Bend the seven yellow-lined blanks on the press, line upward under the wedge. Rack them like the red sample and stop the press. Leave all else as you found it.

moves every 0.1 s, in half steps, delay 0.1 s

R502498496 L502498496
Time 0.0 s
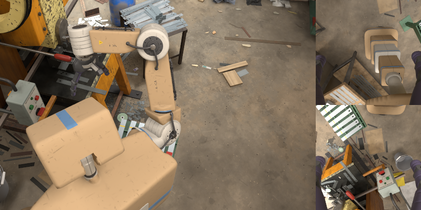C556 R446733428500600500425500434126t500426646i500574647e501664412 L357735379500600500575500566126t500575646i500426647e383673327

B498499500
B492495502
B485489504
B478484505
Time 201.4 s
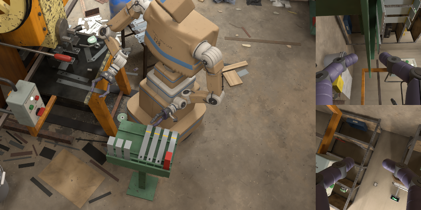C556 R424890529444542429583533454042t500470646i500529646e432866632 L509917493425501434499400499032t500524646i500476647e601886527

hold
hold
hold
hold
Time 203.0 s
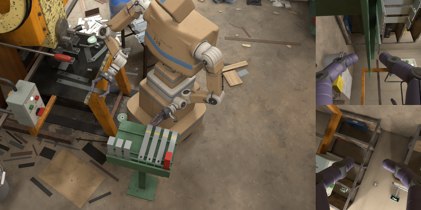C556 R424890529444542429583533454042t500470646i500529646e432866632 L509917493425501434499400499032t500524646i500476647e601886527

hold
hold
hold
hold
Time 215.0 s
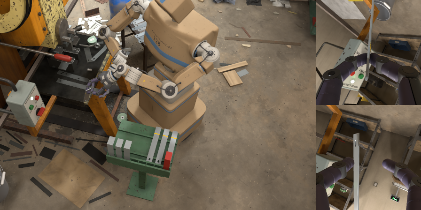C556 R424890529444542429583533454042t500470646i500529646e432866632 L420854507418553480549548428000t500507645i500494645e525840504

hold
hold
hold
hold
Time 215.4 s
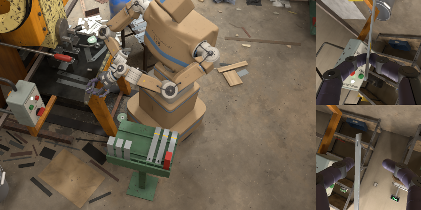C556 R424890529444542428583533454042t500470646i500529646e432866632 L420854507418553480549548428000t500507645i500494646e525840504

R485508491500508502500t500503500i500497500
R477510486498516504500t500504500i500496500
R468512478497524508500i500496500
R462514473495528512500t500504500i500496500
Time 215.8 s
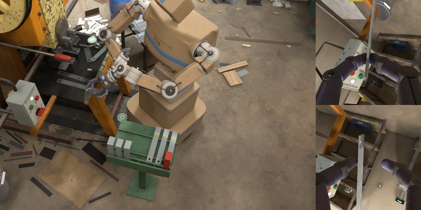C556 R421890528438540433578535448037t500473646i500526646e433866627 L420854507418553480549548428000t500507645i500494646e525840504

R458514471495524510500t500504500i500496500
R458514475496516506500t500504500i500496500
R464514481498508502500t500504500i500496500
R471512486t500504501i500496501
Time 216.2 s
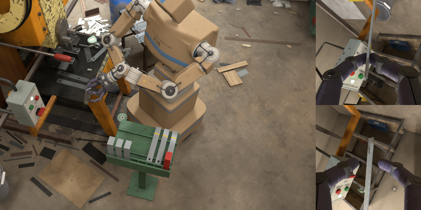C556 R413893523426533442567538436028t500478645i500522646e439867616 L420854507418553480549548428000t500507645i500494646e524840504

R479508490t500504501i500496501
R488506495500500500500t500504500i500495500
Rt500506500i500494500
R496504498t500506500i500494500
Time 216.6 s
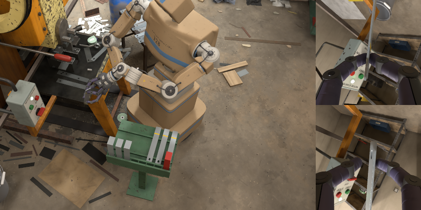C556 R410894521425533442566538436018t500483646i500517647e439868616 L420854507418553480549548427000t500507645i500494646e524840504

Rt500505500i500495500
R496504500t500505500i500494500
Rt500505500i500494500
Rt500505500i500494500
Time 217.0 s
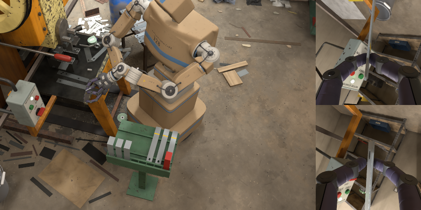C556 R410894521425533442567538436005t500490646i500511647e440868616 L420854507418553480549548428000t500507645i500494646e525840504

Ri500496499
Rt500511494i500483491
Rt500521487i500468479
Rt500528481i500460469
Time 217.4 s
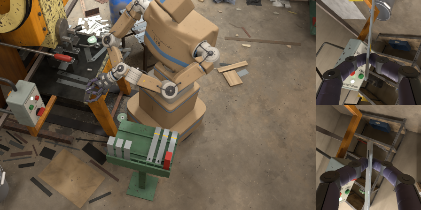C556 R410894521425533442567538436000t500493646i500508647e440868616 L420854507418553480549548428000t500507645i500494646e525840504

Rt500526482
Rt500526483i500460470
hold
hold
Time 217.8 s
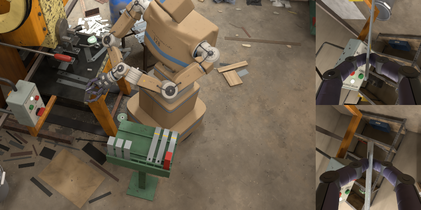C556 R410894521425533442567538436000t500495645i500507646e440868616 L420854507418553480549548428000t500507645i500494646e525840504

hold
Lt500475484i500537474
Lt500487494i500520490
L498502500t500501500i500500501
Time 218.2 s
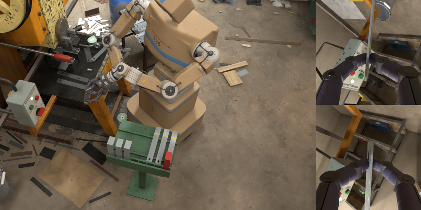C556 R410894521425533442567538436000t500495645i500507646e440868616 L420854507418553480549548428000t500507645i500494646e525840504

L500500502t500502500i500498500
R496504500 L504498502t500504499i500496499
R494510502 L512494505498502498500t500511500i500487499
R491518509498502498500 L523494508498506496500t500525500i500476500
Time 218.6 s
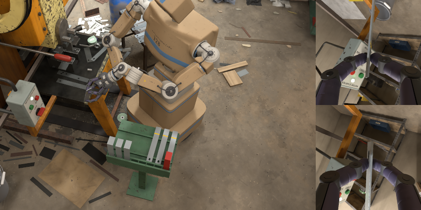C556 R410894521425533442567538436000t500495645i500507646e440868616 L421853507418553480549548427004t500511645i500491646e525841504

R487522515492504497500 L527496514494514494500t500521501i500480501
R484526523485508493500 L527500516491520493500t500512500
R480528532479512492500 L526508518487526491500t500501500
R477526536475514488500 L522514520485530489500
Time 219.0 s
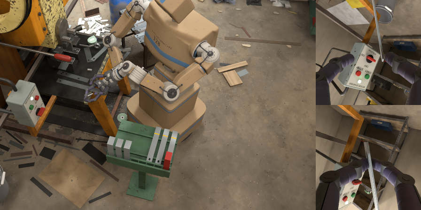C556 R408898525424531443565531430000t500495645i500507646e440870618 L428852511418555486542543420046t500533646i500470647e526842503

R479518538471516486500e511512509 L516520521485532487500
R479512538469516486500 L514522519483534487500
R479508538467518487500 L511522517483534487500
R479506538467518487500 L512522519485534487500e516480471
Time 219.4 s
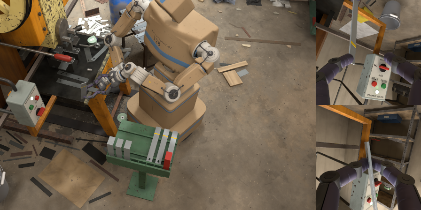C556 R404901532421527445559512420000t500495645i500507646e441873623 L432855515420560497527531409046t500532646i500469647e528842501

R479506538467518485500 L512522521485536487500e517470465
R479506538467518485500 L512522519483536487500e517464465
R479506536467518487500 L512522519483534487500e516462469
R479504536467518489500e531522506 L512522519483534487500e516460471
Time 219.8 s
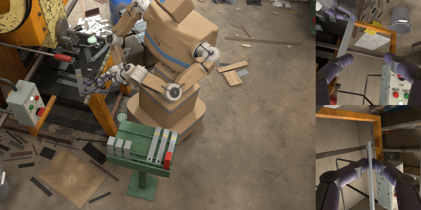C556 R400902541416522450547482413000t500495645i500507646e443876627 L436860520427568509502516401046t500532646i500469647e528835497

R479506538467520489500e543530509 L512522521485534487500e514460475
R479506538467520491500e547530508 L512522519485534487500e512462479
R479506538465520491500e549526506 L512522519483536487500e509466485
R479506538465520491500e550524504 L512522519483536487500e505466490
